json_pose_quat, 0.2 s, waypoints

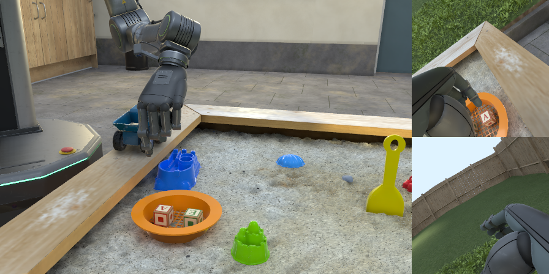R 572 -508 794, 97 11 -24, 19 -90 38, 114, tips 18 -13 147, 25 124 148, 5 125 149, -15 125 145, -33 123 122. L 543 285 377, -7 3 -100, -70 71 7, 37, tips 18 -18 148, 18 -93 149, 7 -52 88, -12 -48 79, -25 -47 71. Camera 1299 -21 658, -83 47 -32, 49 87 0
{"right": {"position": [0.572, -0.508, 0.794], "rotation": [0.090, 0.762, 0.199, 0.610], "gripper": 0.114, "thumb": [0.018, -0.013, 0.147], "index": [0.025, 0.124, 0.148], "middle": [0.005, 0.125, 0.149], "ring": [-0.015, 0.125, 0.145], "little": [-0.033, 0.123, 0.122]}, "left": {"position": [0.543, 0.285, 0.377], "rotation": [0.028, 0.380, -0.924, -0.028], "gripper": 0.037, "thumb": [0.018, -0.018, 0.148], "index": [0.018, -0.093, 0.149], "middle": [0.007, -0.052, 0.088], "ring": [-0.012, -0.048, 0.079], "little": [-0.025, -0.047, 0.071]}}

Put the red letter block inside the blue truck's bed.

{"right": {"position": [0.572, -0.509, 0.794], "rotation": [0.091, 0.761, 0.199, 0.611]}, "left": {"position": [0.579, 0.278, 0.328], "rotation": [0.064, 0.382, -0.922, -0.007], "middle": [0.007, -0.052, 0.089]}}
